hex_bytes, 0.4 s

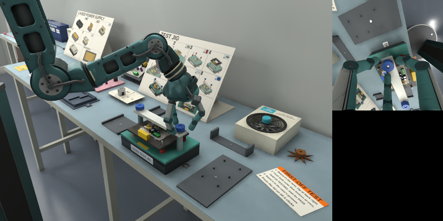R 37 433 732, 0 100 0, -99 0 13, 46, tips 0 -32 152, 27 16 153, -27 16 152. Base. Camera 567, 0 46 89, 100 1 0

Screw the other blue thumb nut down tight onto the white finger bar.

80A7FF7F4800800800B538008118027DA7F17FF8107FE803800800800
